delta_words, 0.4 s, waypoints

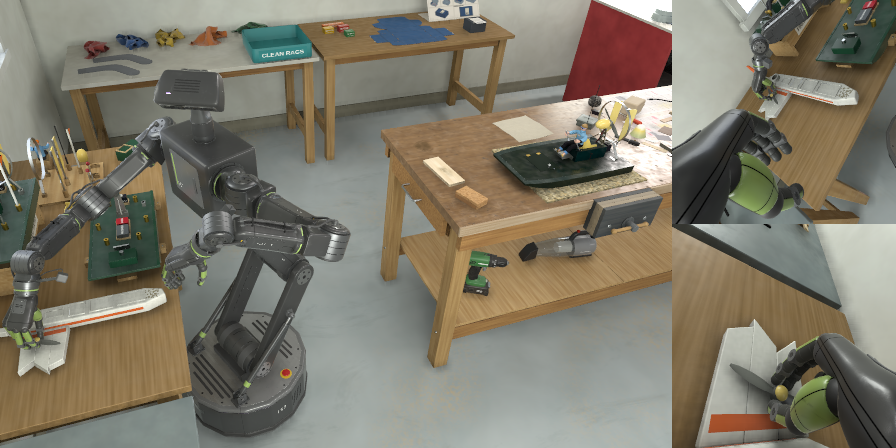R -826 1196 974, 1 100 -1, -11 -1 -99, 16, tips 15 30 124, 24 61 126, 7 62 126, -10 40 66, -22 39 60. L -352 937 954, -1 100 1, 97 1 -22, 36, tips 15 -21 124, 21 -72 125, 3 -72 125, -12 -73 122, -28 -75 109. Base. Camera 1231, 1 62 78, 100 -1 0

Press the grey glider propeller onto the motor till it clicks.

R right 0 close 16t500502499i499495499m500496499r500500500l500500500 L right 0 open 1t500500500i500500500m500500500l500500500
